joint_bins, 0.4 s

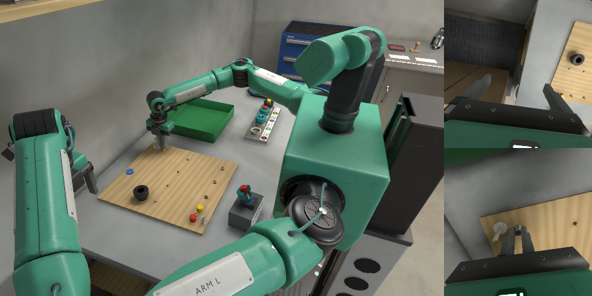R joints 92 33 -104 77 -86 79 -43, 694 -213 45, -1 -1 -100, -100 6 1, 14. L joints 104 57 -83 100 -80 106 -136, 571 341 278, 1 0 -100, 0 -100 0, 110. Torso joints 542. Camera 118 619 767, 27 -75 -60, -94 -35 2

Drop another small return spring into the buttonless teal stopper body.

132 129 130 130 130 133 128 18 128 128 128 128 128 128 128 255 128
